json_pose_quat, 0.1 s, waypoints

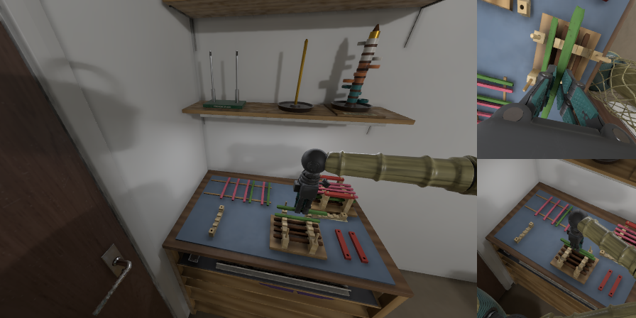R 580 -324 178, 0 0 -100, -95 30 0, 13. Base. Camera 140 -11 694, 86 -9 -51, -11 -99 0
{"arm": {"position": [0.580, -0.324, 0.178], "rotation": [0.000, -0.590, 0.807, -0.001], "gripper": 0.013}, "base": [0.000, 0.000, 0.000]}

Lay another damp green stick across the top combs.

{"arm": {"position": [0.580, -0.324, 0.131], "gripper": 0.012}}
